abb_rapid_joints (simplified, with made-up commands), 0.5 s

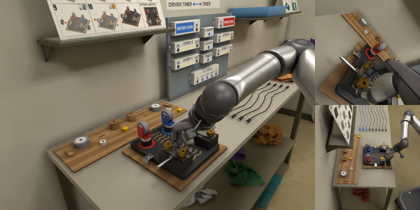R joints 145 70 41 142 -112 -82 97, 397 -205 75, -2 1 -100, 88 -47 -2, 18, tips 13 23 104, 21 54 106, 5 54 105, -8 36 47. Torso joints 703. Base. Camera 247 249 426, 40 -82 -40, -91 -42 -5
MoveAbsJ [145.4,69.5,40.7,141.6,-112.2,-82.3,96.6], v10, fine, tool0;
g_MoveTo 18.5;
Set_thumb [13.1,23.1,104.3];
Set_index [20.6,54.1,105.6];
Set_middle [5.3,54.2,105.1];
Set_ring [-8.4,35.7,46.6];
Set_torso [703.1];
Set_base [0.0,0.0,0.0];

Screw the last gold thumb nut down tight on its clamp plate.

MoveAbsJ [137.1,49.4,46.7,131.1,-94.6,-97.1,139.8], v200, fine, tool0;
g_MoveTo 3.5;
Set_thumb [14.7,35.4,100.4];
Set_index [19.0,47.9,103.7];
Set_middle [5.0,47.3,102.5];
Set_ring [-8.4,35.9,46.3];
Set_base [0.0,0.1,0.0];
